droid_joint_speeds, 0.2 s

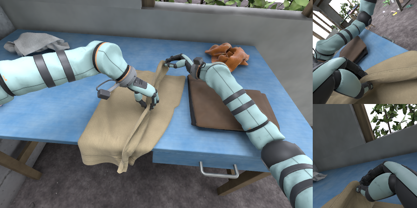R joints 53 37 -16 82 79 -40 60, 712 -138 890, 23 90 -36, 97 -21 8, 0, tips 17 37 103, 18 48 106, 8 47 105. L joints 99 39 -77 83 -80 63 118, 534 -44 854, -1 -5 -100, 15 99 -5, 0, tips 14 -36 102, 17 -48 105, 5 -47 104. Torso joints 140. Base. Head -9 34. Camera 221 -14 1242, 63 -12 -76, -14 -99 4

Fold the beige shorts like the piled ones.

[-0.05, 0.05, -0.01, 0.00, 0.02, -0.02, -0.07, 1.00, 0.000, 0.000, 0.000, 0.000, 0.000, 0.000, 0.000, 0.000, 0.000, 0.33, -0.24, -0.28, -0.10, -0.27, 0.14, 0.35, 1.00, 0.000, 0.000, 0.000, 0.000, 0.000, 0.000, 0.000, 0.000, 0.000, 0.000, 0.000, 0.000, 0.00, 0.00, 0.00]
